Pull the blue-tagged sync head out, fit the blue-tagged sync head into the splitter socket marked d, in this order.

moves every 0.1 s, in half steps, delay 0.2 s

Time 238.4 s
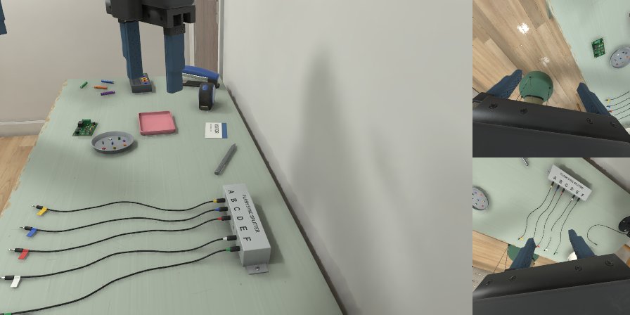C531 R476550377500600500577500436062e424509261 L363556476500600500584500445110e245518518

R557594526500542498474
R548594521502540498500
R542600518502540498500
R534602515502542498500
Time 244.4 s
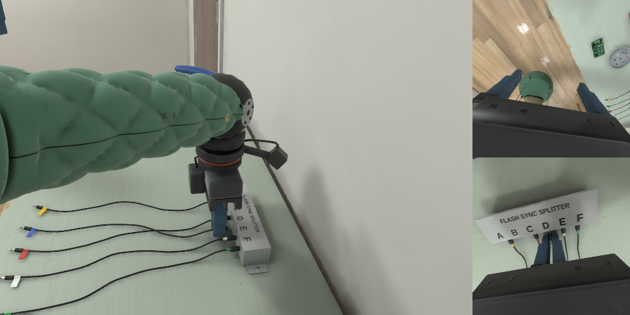C531 R497609374500600500521500402007e432520270 L363556476500600500584500445110e245518518

R510496499
R510496501
R508496501
hold
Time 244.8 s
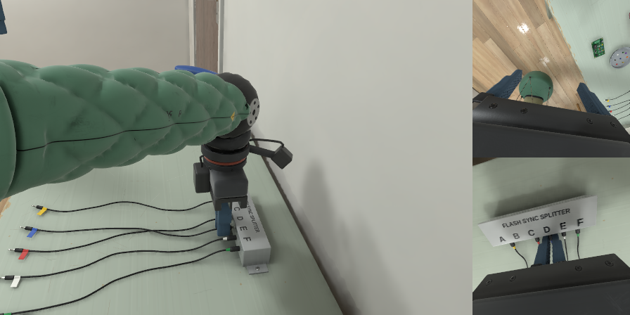C531 R499609374499600500521500402007e432519272 L363556476500600500584500445110e245518518

R504496499
hold
hold
R500496498
R496496497
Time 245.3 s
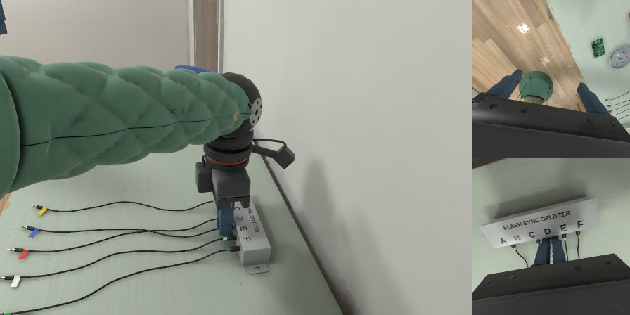C531 R499609375499600499521500402007e433519273 L363556476500600500584500445110e245518518

hold
hold
hold
R496496497502500500510
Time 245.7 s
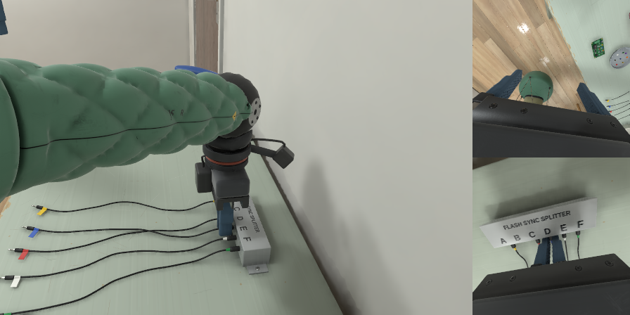C531 R499609375500600500521500402007e432519272 L364557476500600500584500445110e245518518

R496496497502500500509
hold
R496494497
R494484497
R494468497
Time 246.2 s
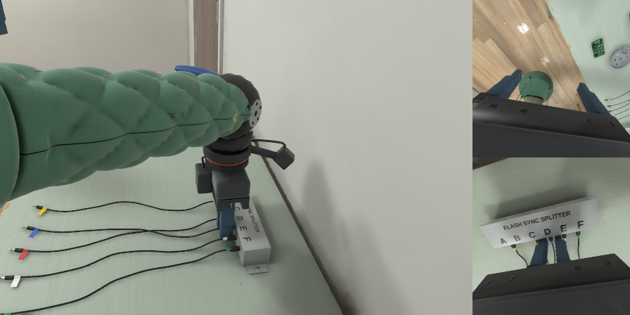C531 R499609375500600500521500402016e432520271 L363556476500600500584500445110e245518518

R492444497
R491418495
R487404494498500500530
R483406494
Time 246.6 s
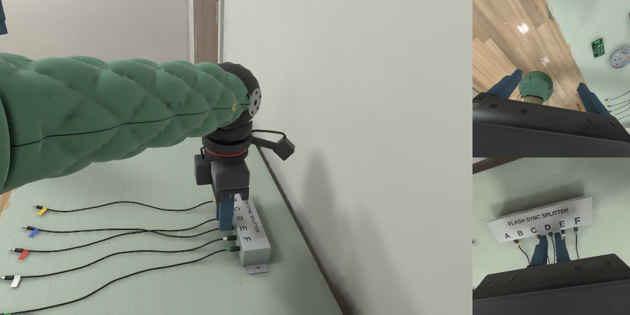C531 R499604375500600500521501402016e431519270 L363556476500600500584500445110e245518518

R484428496
R490462497500500500500
hold
hold
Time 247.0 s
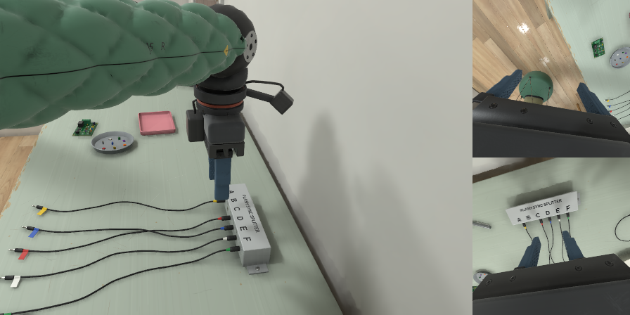C531 R496586374500600500521500402046e429514267 L363556476500600500584500445110e245518518

hold
hold
hold
hold
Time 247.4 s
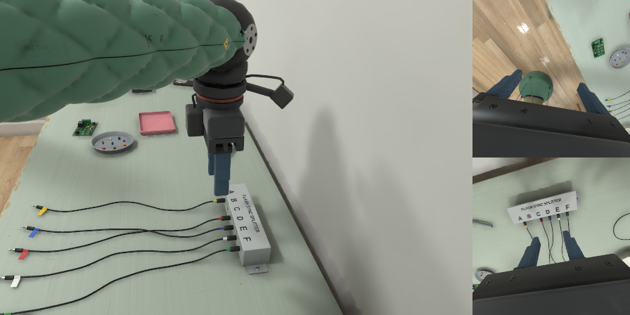C531 R496586374500600500521500402046e429514267 L364557476500600500584500445110e245518518

hold
hold
hold
hold
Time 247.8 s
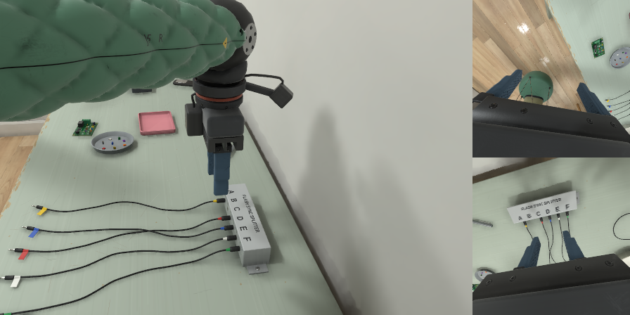C531 R496585374500600500521500402046e429514267 L363556476500600500584500445110e245518518

hold
hold
hold
hold
